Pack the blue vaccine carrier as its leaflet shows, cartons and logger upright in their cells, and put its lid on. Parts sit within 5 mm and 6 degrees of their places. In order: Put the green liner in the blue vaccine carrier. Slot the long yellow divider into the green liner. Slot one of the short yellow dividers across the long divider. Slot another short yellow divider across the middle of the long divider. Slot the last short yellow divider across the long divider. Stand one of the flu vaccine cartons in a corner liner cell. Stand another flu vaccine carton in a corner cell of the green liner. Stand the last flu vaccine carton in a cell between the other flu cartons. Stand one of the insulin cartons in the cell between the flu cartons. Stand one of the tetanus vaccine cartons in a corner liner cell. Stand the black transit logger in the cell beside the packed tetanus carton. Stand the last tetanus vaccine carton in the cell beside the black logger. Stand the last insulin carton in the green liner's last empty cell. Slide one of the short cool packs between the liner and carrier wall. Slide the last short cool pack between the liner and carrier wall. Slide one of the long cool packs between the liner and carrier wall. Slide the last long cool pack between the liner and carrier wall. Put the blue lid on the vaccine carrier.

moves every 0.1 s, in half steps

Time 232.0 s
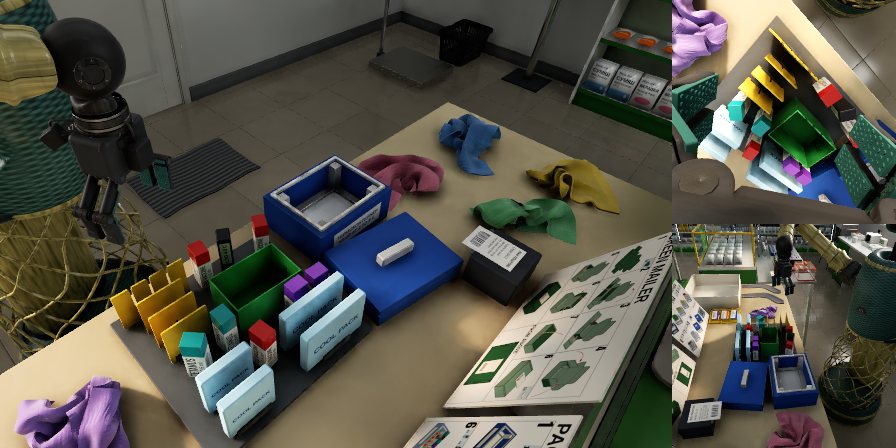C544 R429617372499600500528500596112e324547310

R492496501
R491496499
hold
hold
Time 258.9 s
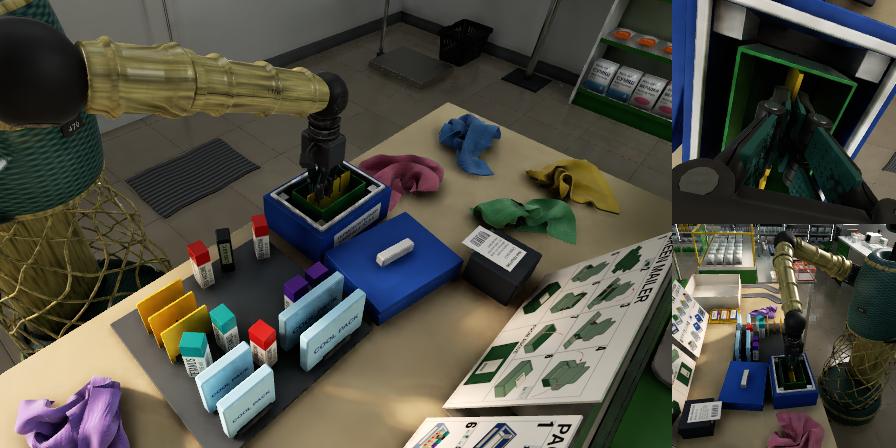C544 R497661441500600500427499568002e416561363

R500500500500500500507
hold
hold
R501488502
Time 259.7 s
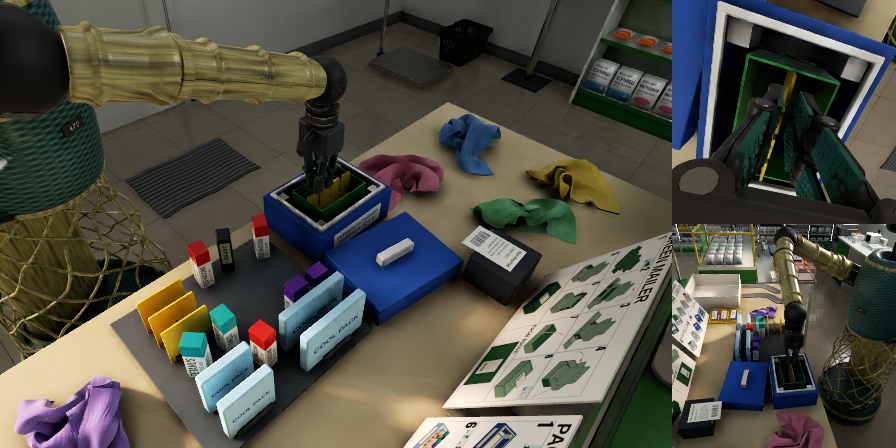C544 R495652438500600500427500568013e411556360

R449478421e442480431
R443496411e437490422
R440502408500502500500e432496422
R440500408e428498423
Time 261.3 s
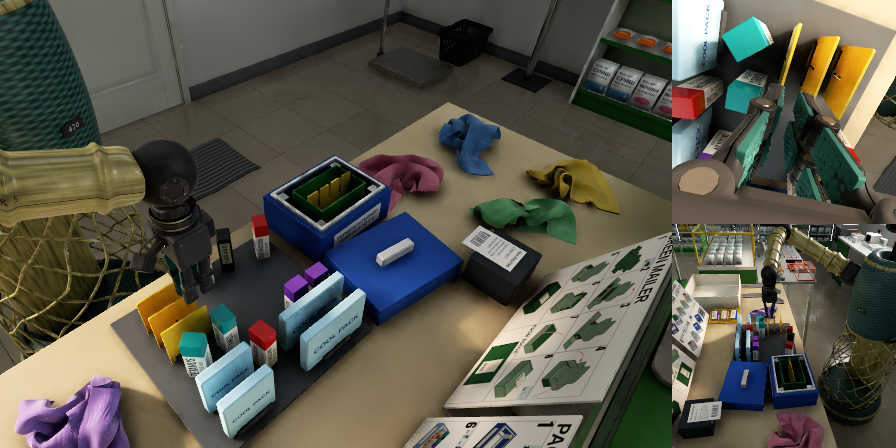C544 R444650361500600501429500570013e342565304

R476516462
R490518485
R499508496
R500500500
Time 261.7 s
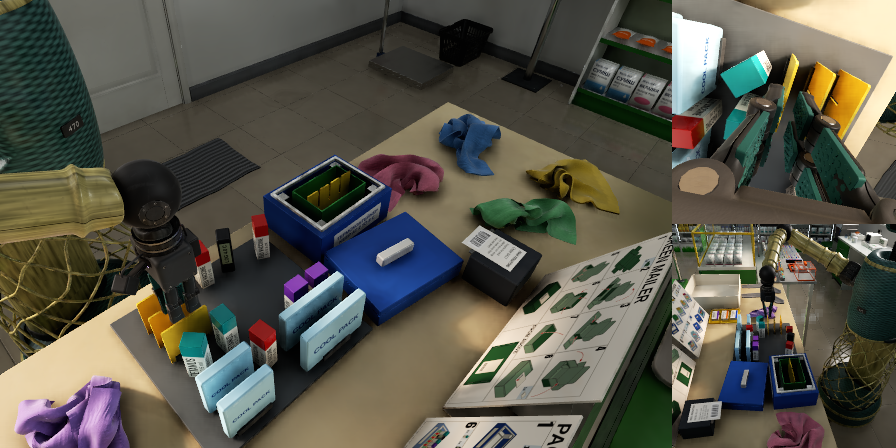C544 R441653356500600501429499570013e338568301

hold
hold
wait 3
R501498502
hold
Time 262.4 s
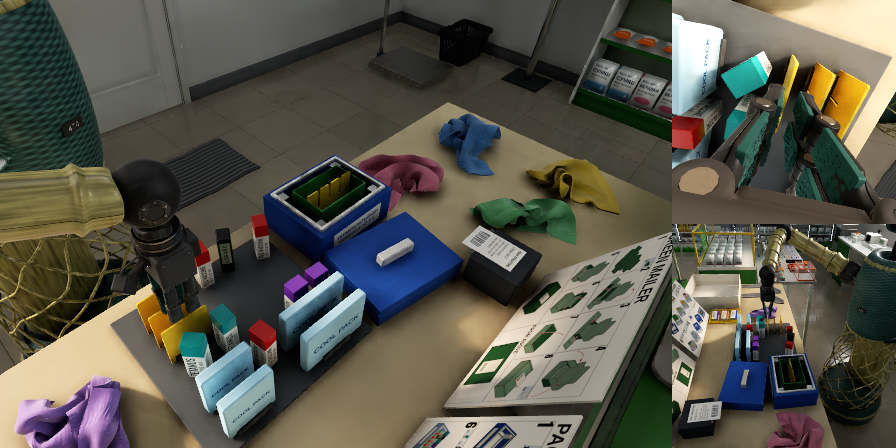C544 R441653356500600500429500570013e338567302

hold
hold
R499514503
R497530503
R499542503
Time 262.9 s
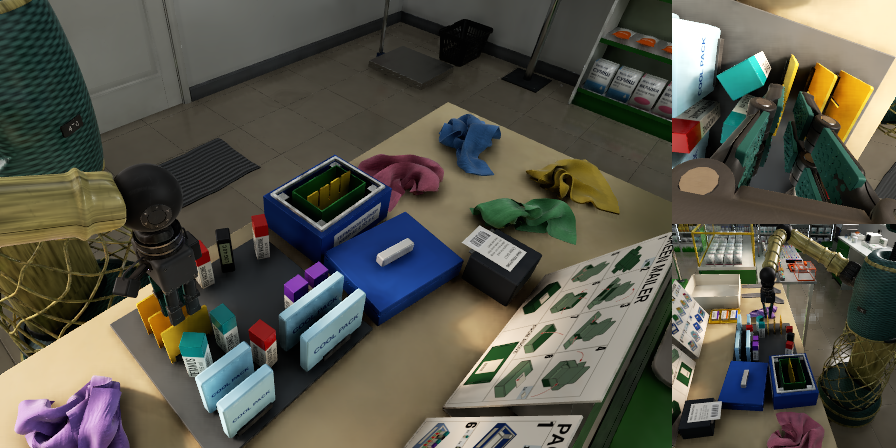C544 R440656356499600500429499570013e338568301

R501542502
R500536500e507518495
R499526503
R498516501
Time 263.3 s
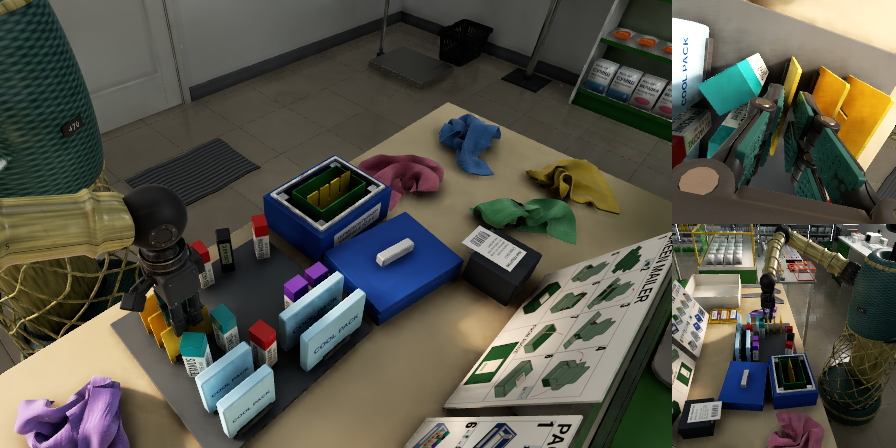C544 R440664356499600500429499570013e340571301

R500510500
R501506502
hold
hold
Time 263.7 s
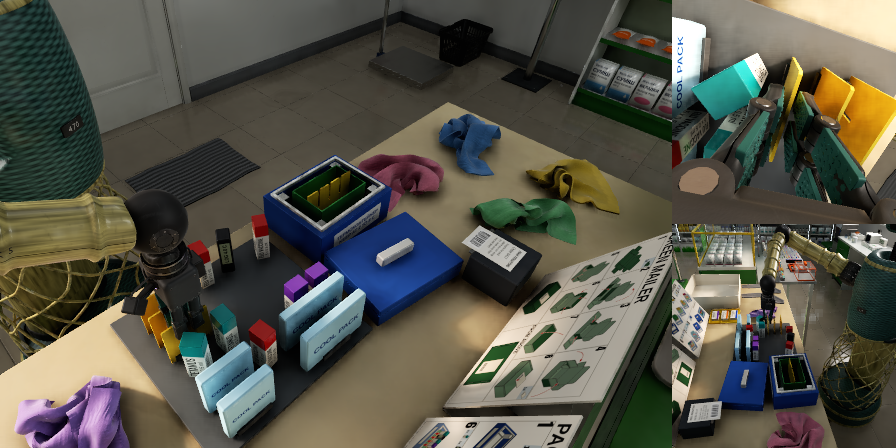C544 R441666356500600500429500570013e341571301

R500498500500500500487
hold
hold
hold
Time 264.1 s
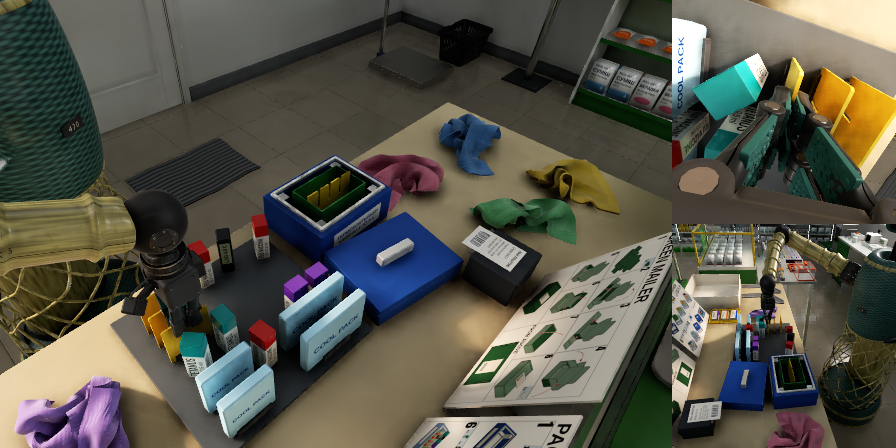C544 R441665356500600500429499570002e341571301

R499496503
R499482503
R501464502
R500438500
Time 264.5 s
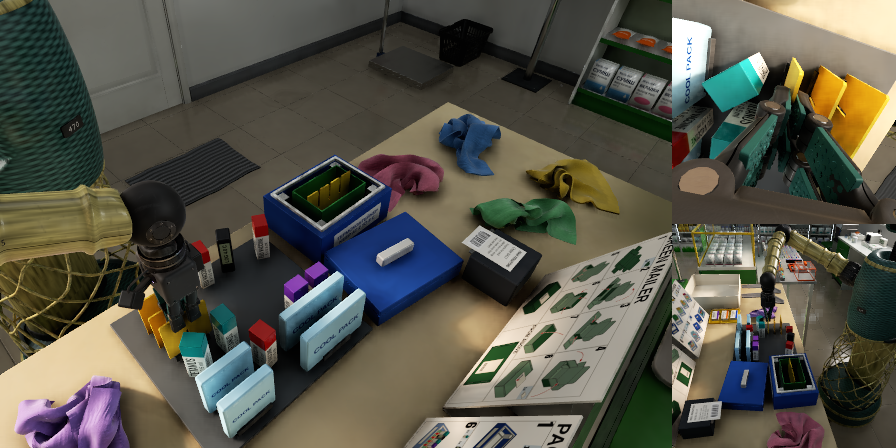C544 R440660356500600500429500570002e340570301

R501416502e480478504
R501402502e478476504
R501400504e484470509
R513408516500508500500e503460518
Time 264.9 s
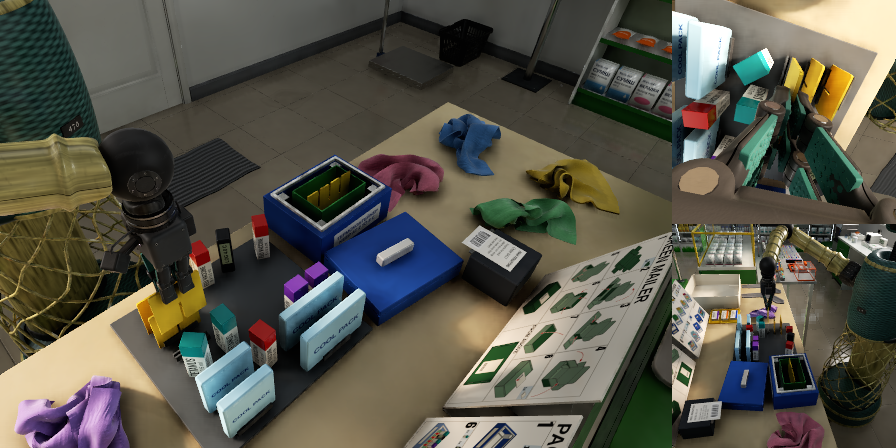C544 R441640356500600501429500571002e335565302

R526424537500516500500e528454528
R542456563501526502500e556450538
R555486579501536502500e577450547
R560500586500540500500e586452554
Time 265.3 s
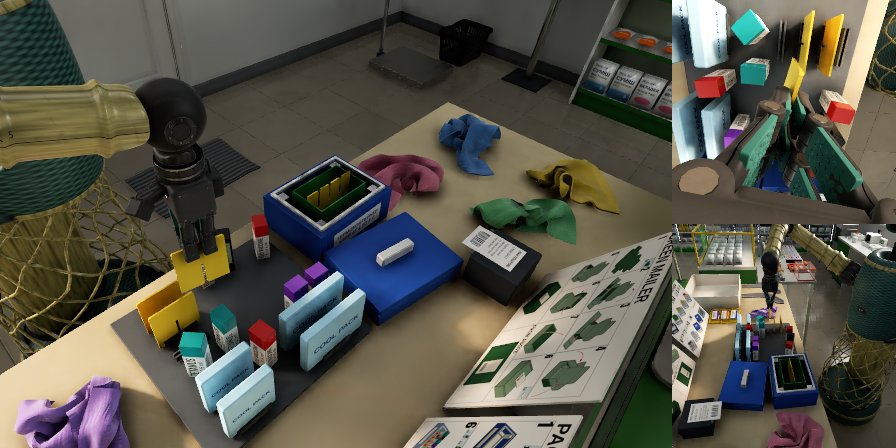C544 R451632370499600501446499584002e346554310

R558500587499540498500e585458557
R558500587499540498500e582462560
R558500587501538497500e579464563
R560500586501538497500e576466567
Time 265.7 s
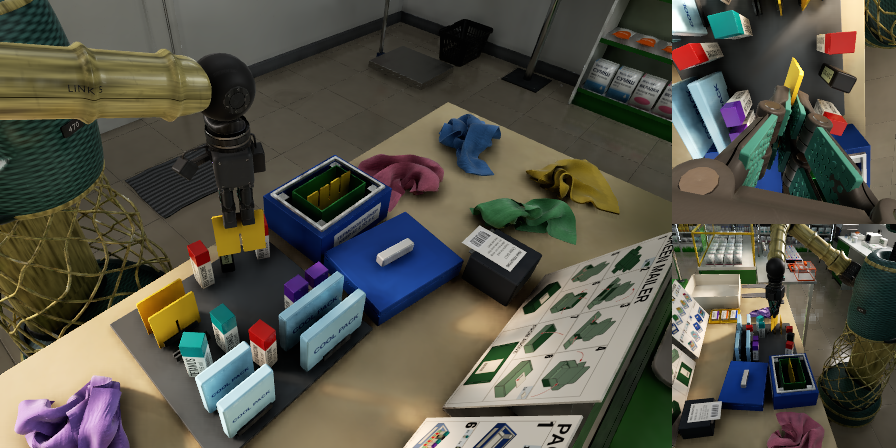C544 R463632389500600500473500596002e364545324

R560500586502540499500e575470569
R558500587502540499500e575474574
R561500588501540497500e571478575
R560500586499540498500e570482578
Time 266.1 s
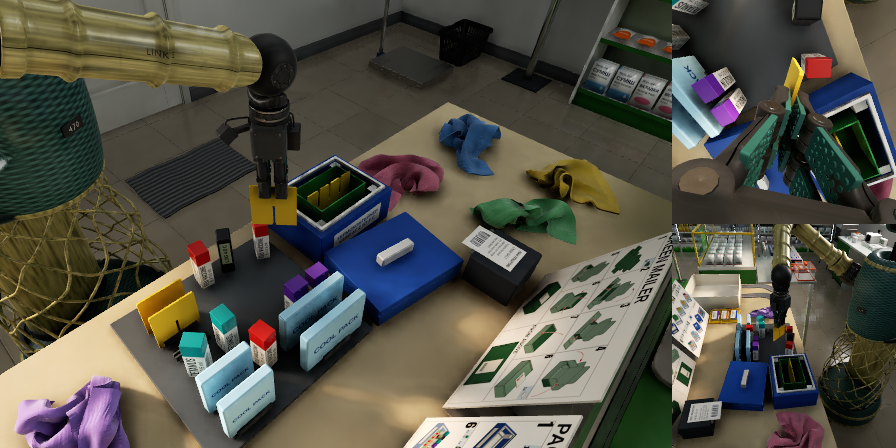C544 R476632407499600500503500600002e381539340

R558500587499540498500e567484581
R560500586501540497500
R558500587502540499500
R560500586502540499500e558494587
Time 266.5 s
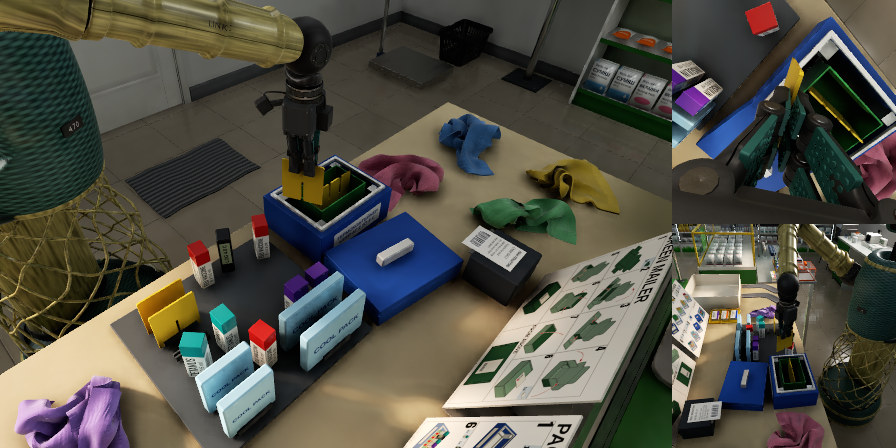C544 R489631426499600500532500595002e395535358

R560500586499540498500e556500585
R560500586499538498500e553502589
R557500585501538497500e549504590
R553504578501538497500e542506582
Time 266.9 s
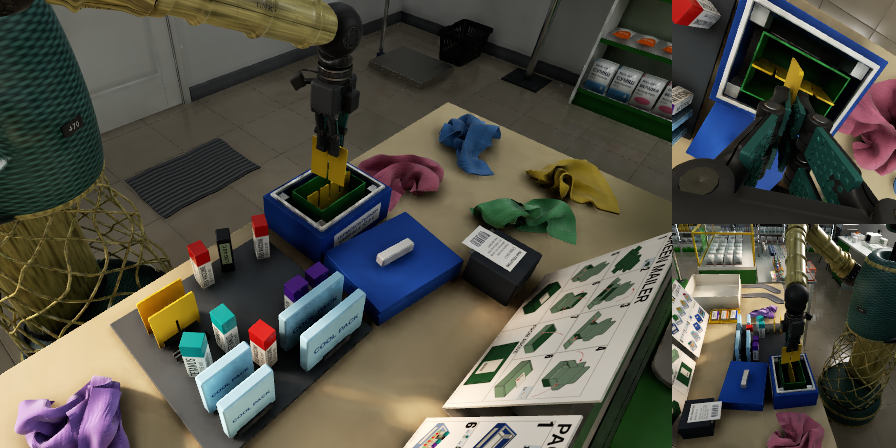C544 R502632444499600500558501581002e407536378

R545508564501536497500e535510572
R532512541499522498500e526512548
R517514521
R506510509
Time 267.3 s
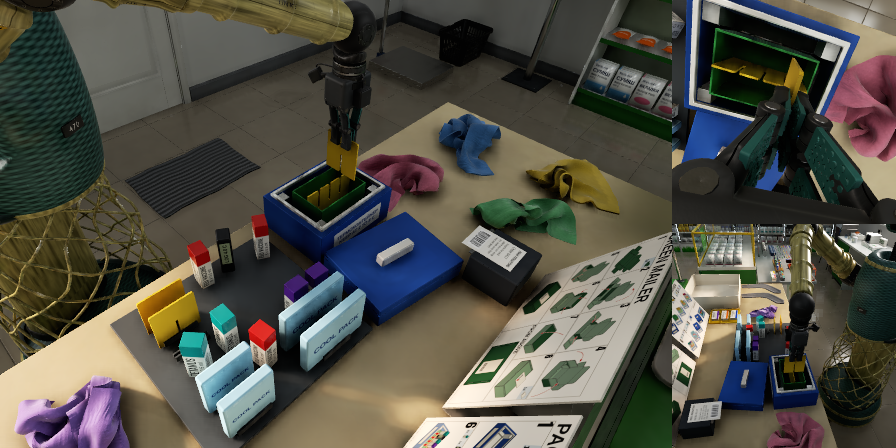C544 R508634452500600500568501573002e413538389

R501504502502500499500
hold
hold
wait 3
R499500498
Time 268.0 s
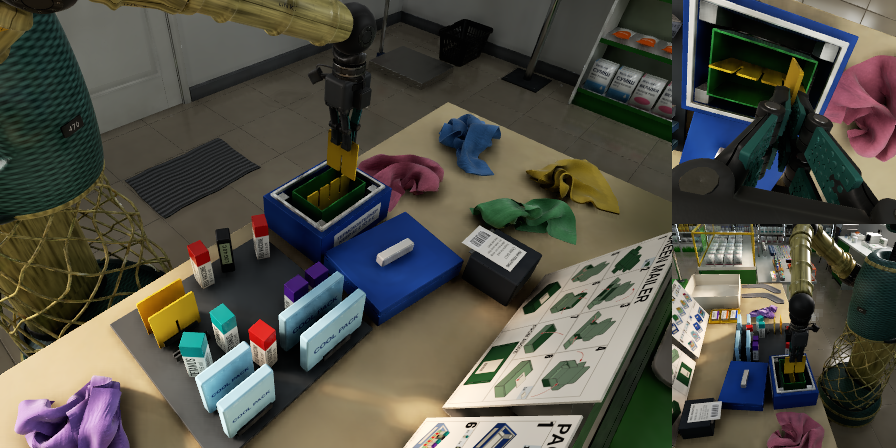C544 R508634452500600500568500573002e413539389

hold
hold
R498500501
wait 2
R497508503496500495500
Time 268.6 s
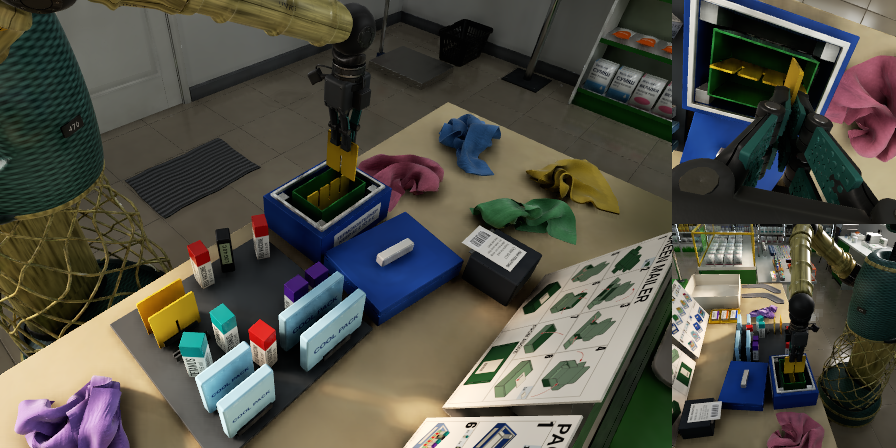C544 R508635452500600500568500573002e413539389

R495514504493500492500
R494516507492500490500
R496514506492500490500
R497514503
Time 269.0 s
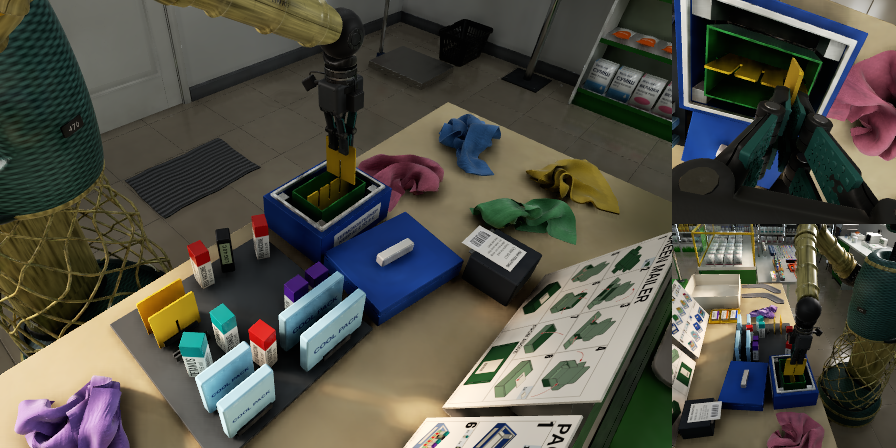C544 R506638453507600494568500573002e412535393

R498512501
R497510503
R495510504
R497510503
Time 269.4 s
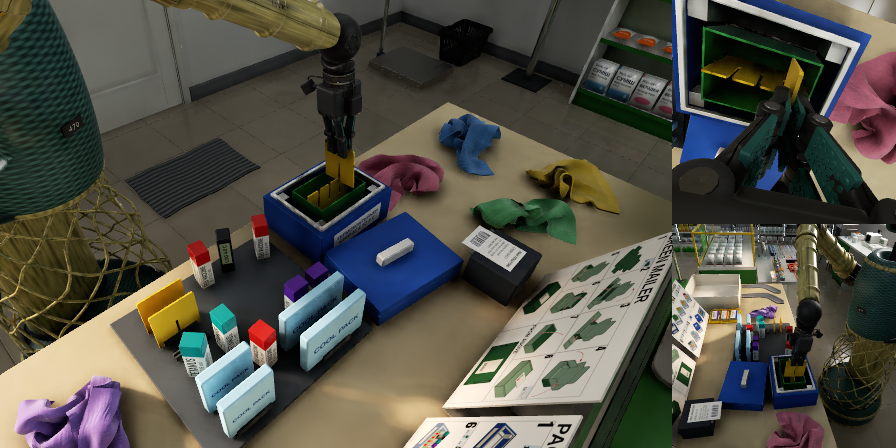C544 R506641454507600494568500573002e412535394

R500514500503500501500
R505524496507500508500
R510532492511500511500e524544469
R510534492510500509500
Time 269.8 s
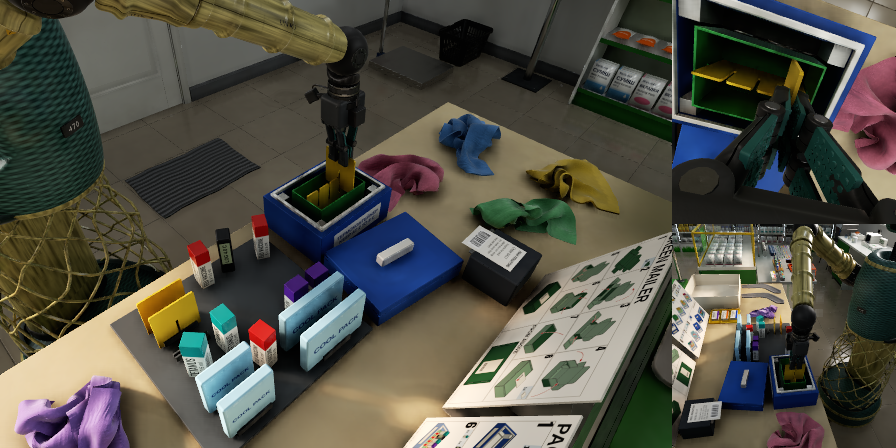C544 R507646452502600499568500573002e415541391

R504532494
R500534500501500502500
R499538503
R500544500500500500500e513522499
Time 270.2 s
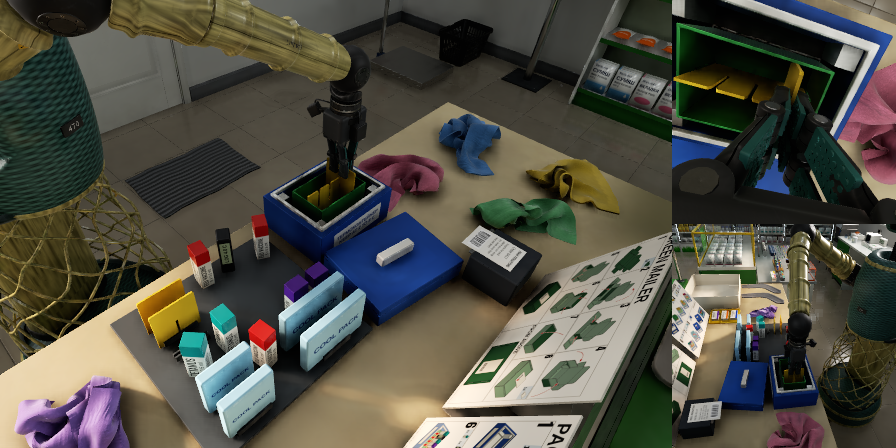C544 R508654452500600500568500573002e418545390

R499546498e514524497
R499534498
R500520500
R499510503
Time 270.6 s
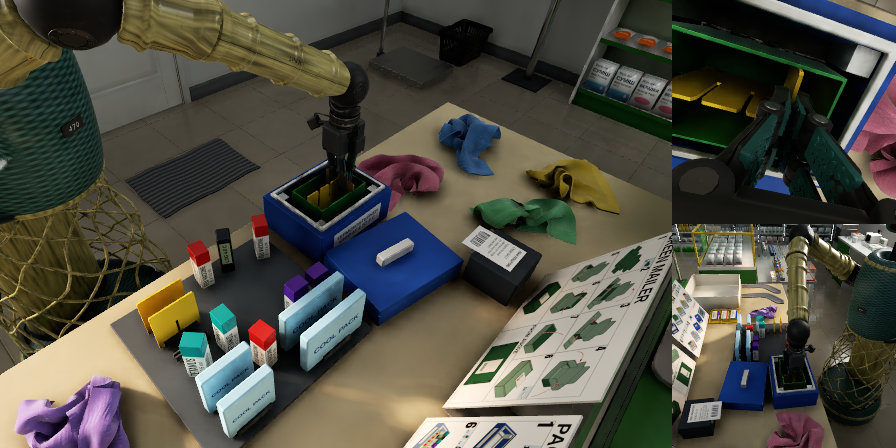C544 R508661452500600500568499573002e420549390

hold
hold
R500500500500500500510
R500500500500500500507
hold
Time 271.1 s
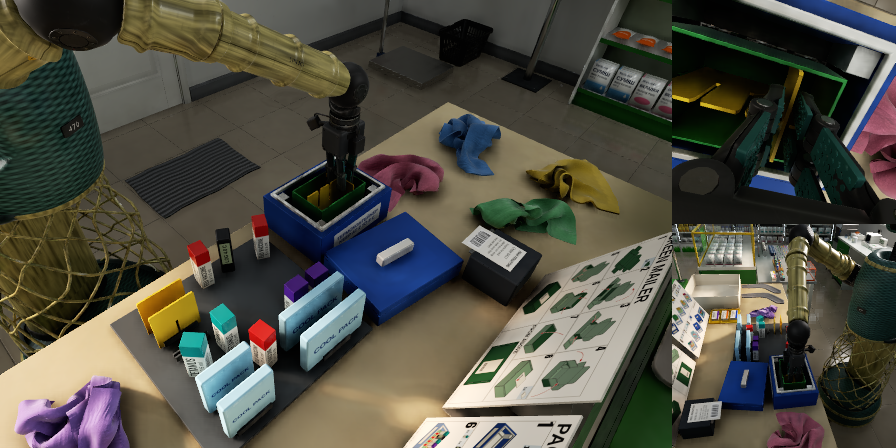C544 R508661452500600501568499573013e420549390

hold
R500496500
R500478500
R497458499500498500500
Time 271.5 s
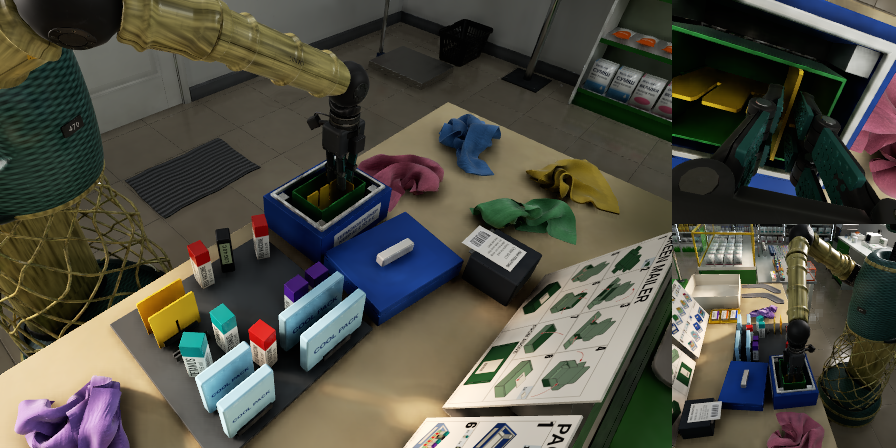C544 R508660452500600501568499573013e420548390

R485444484500492500500e476472477
R471442466500484500500e465468456
R454462443500472500500e458474433
R441486427498464501505e454482417
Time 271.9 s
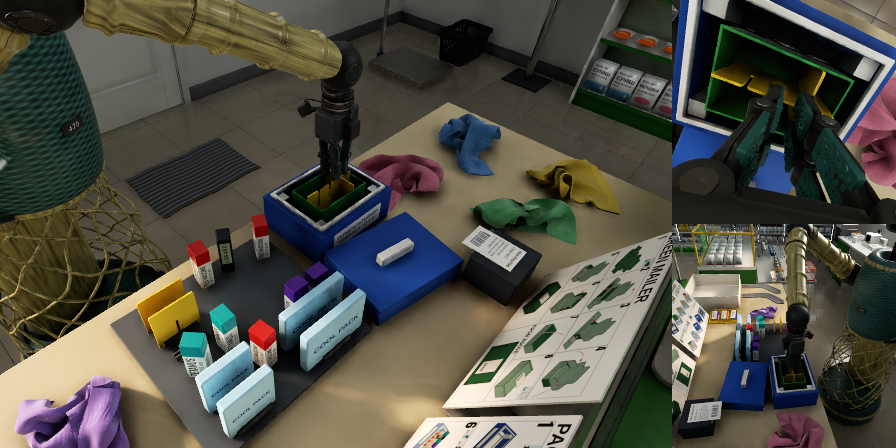C544 R502649445501600501559499581013e413542381

R434500421498462501500e452490412
R434500421501460502500e447492411
R434500421501460502500e445498412
R434500421498460501500e444502413
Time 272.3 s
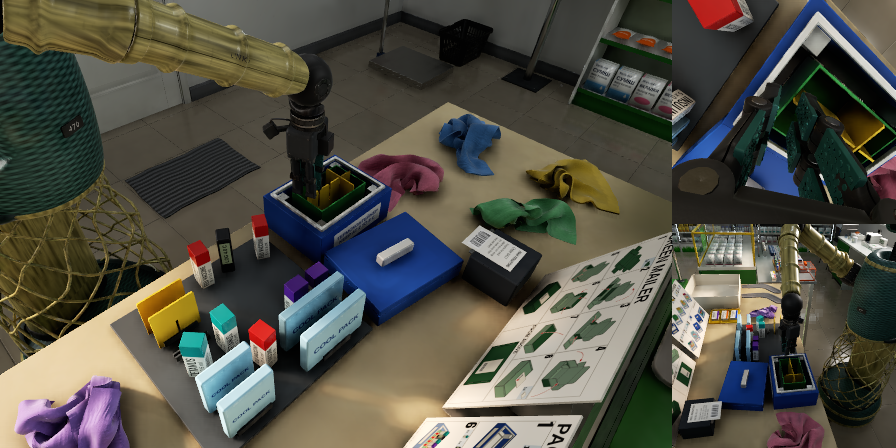C544 R489649430501600501536499593018e401540361

R434502421498460501500e443506415
R434502421499462503500e439506417
R434502421499462503500e436510420
R434500421499460503500e431514420
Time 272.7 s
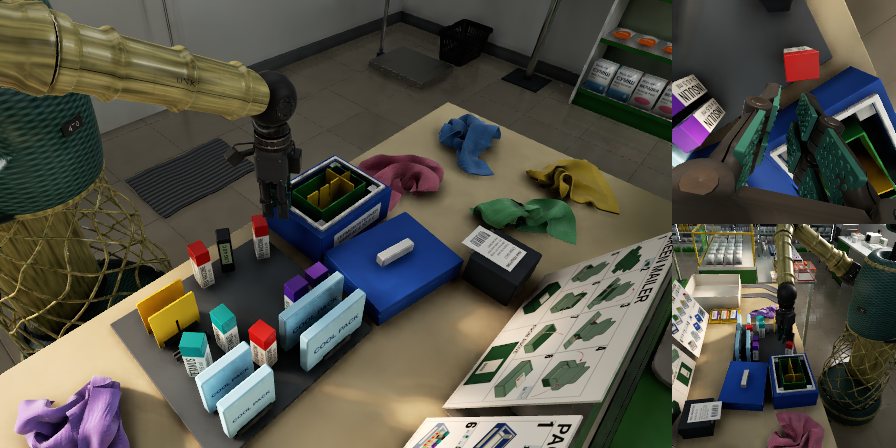C544 R473649411501600501504499600018e387541343

R434500421499460503500e426518422
R434500421500460500500e423520425
R435502423500462500500e421524426
R434500421498462501500e419526431
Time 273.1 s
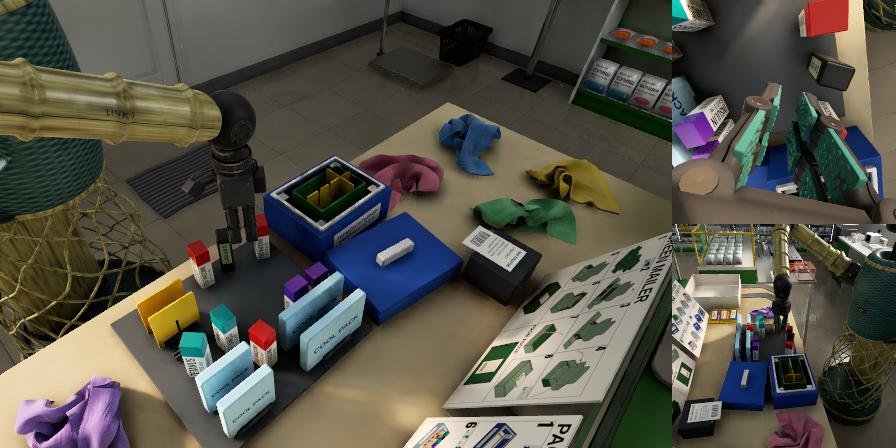C544 R459649394501600501475499597018e370546326

R434500421499460503500e416530435
R434500421499460503500e412536436
R436500420498462501500e409538439
R437502422498462501500e409542444
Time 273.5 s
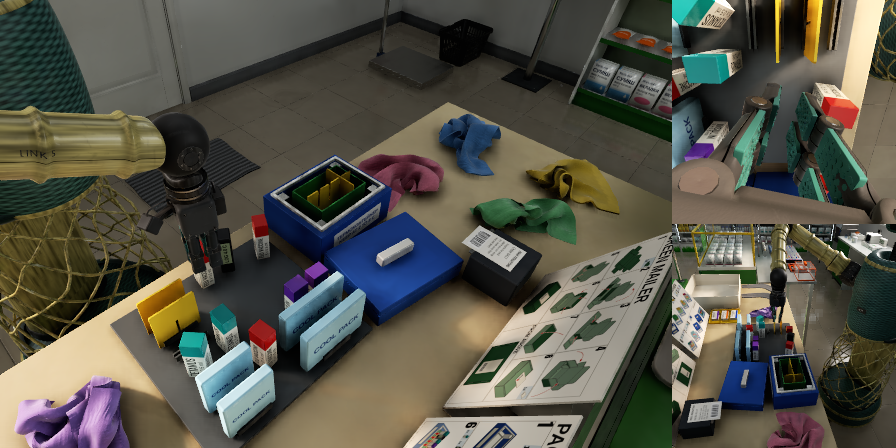C544 R445650377501600501448500585018e350554312

R441504429499462503500e416542452
R450506440499466503500e429540462
R467512461498480501500e456530477
R484516481
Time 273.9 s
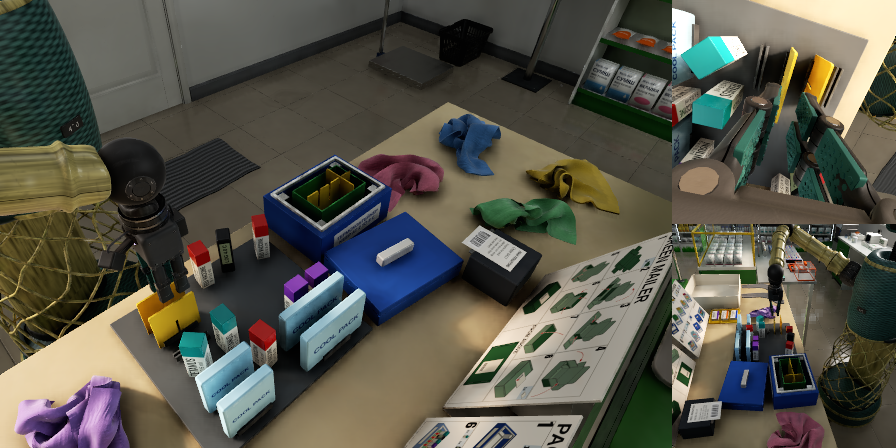C544 R434651364501600501429500571018e335562303

R495512493
R500504500499500503500
hold
hold
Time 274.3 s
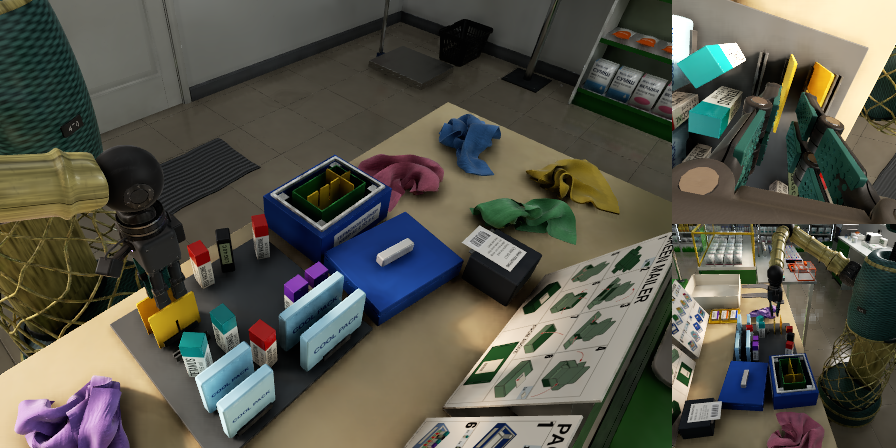C544 R433653363500600501429499571018e335563303

hold
R500514500
R501530502
R499542503
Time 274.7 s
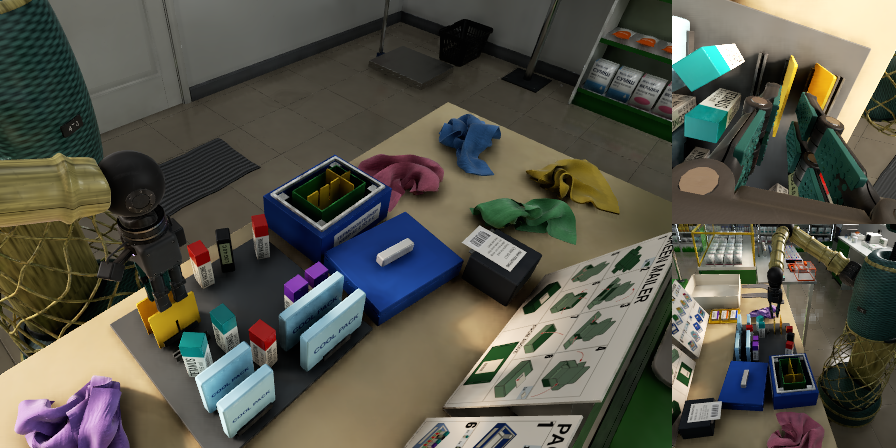C544 R433656363500600501429499571018e336563303

R499544503500498500500
R500536500e509518494
R500526500
R498518501
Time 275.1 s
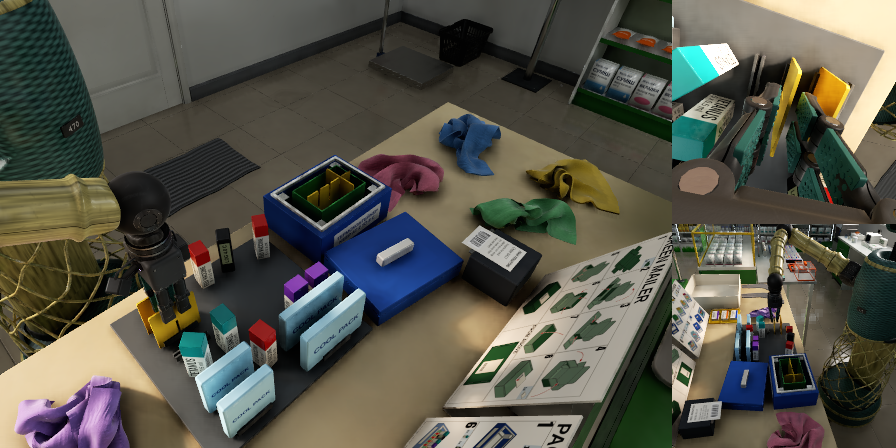C544 R433664363499600501429499570018e338566302

R501510502499500498482
R501504502
hold
hold
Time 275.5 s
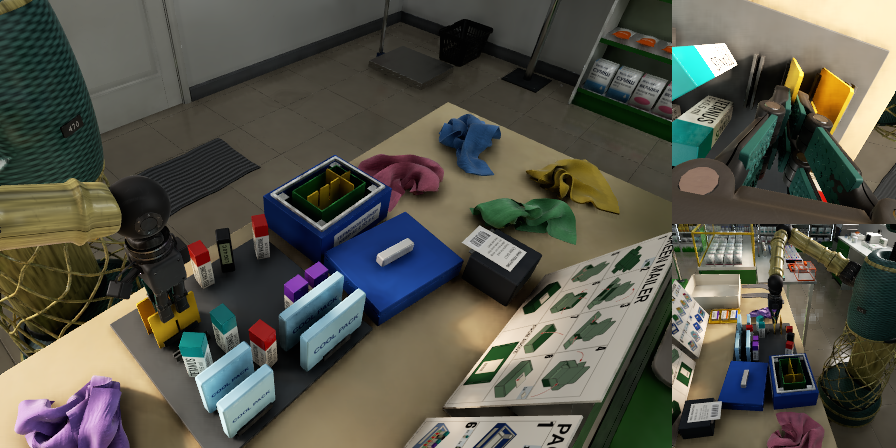C544 R433666363500600500429500570002e338567302

R500496500
R500482500
R501462502
R501434504
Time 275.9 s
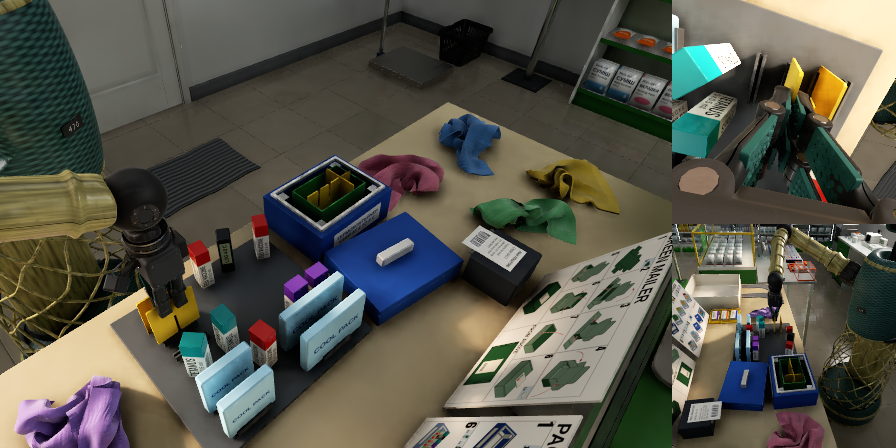C544 R433660363500600501429500570002e337565302

R505414507e483476507
R516404517e497468514
R524406529501504502500e516456524
R539418549501522502500e541442538
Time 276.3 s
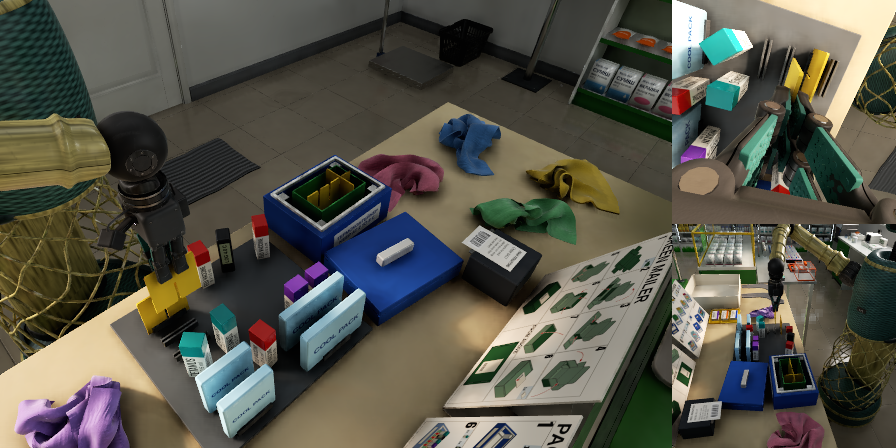C544 R436642366500600501429500571002e336558305

R552436565500540500500e561434551
R560460575498548501500e576436560
R565476582500550500500e582442566
R568490583502548499500e586450569
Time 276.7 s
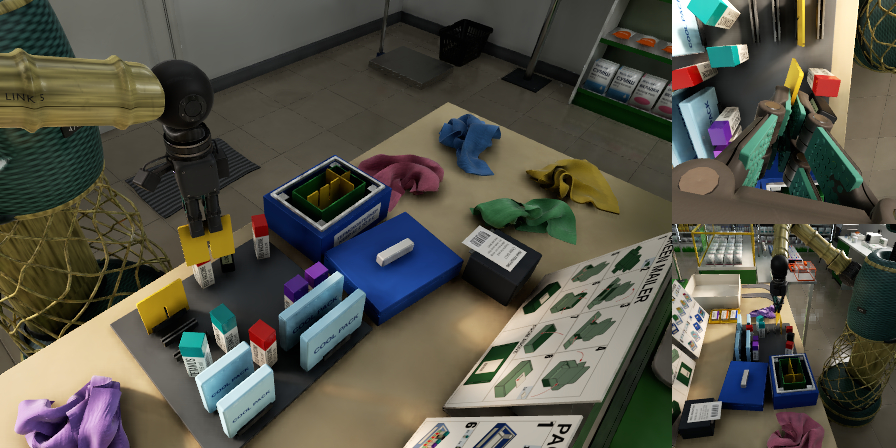C544 R450632384499600500461500592002e352544318

R568496583501546497500e585458572
R568500583501544497500e584464574
R568500585500544500500e582468577
R568500585502544499500e579472580
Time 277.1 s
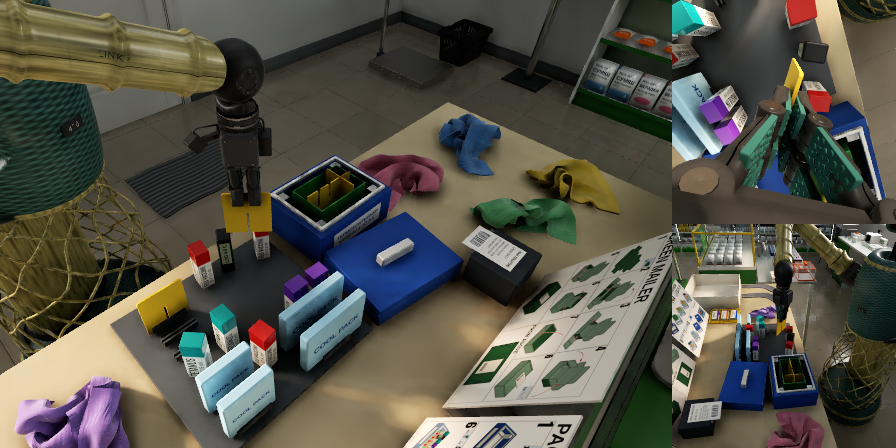C544 R465632402499600500493500600002e371536335

R568500585501544497500e574476583
R568500583499544498500e570482584
R568500583499544498500e567484587
R568500583501544497500e563488589
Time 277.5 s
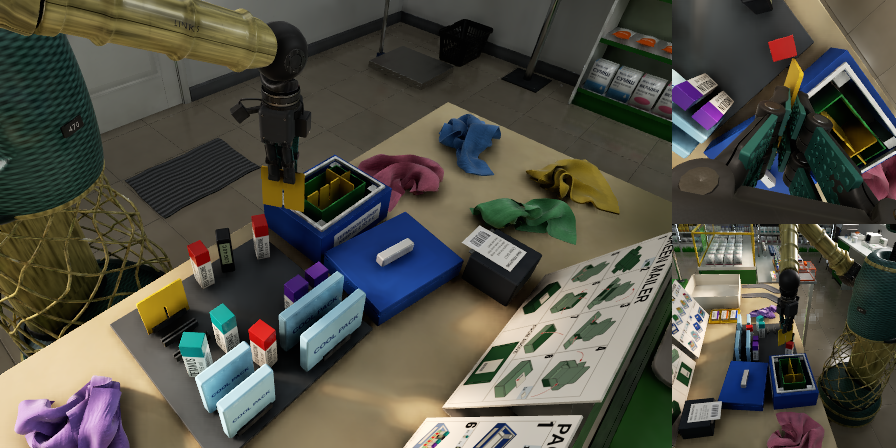C544 R478632417499600500522501598002e387531354

R568500583501544497500e562492590
R568500583501546497500e560498592
R569500580499546498500e556500592
R562502574499544498500
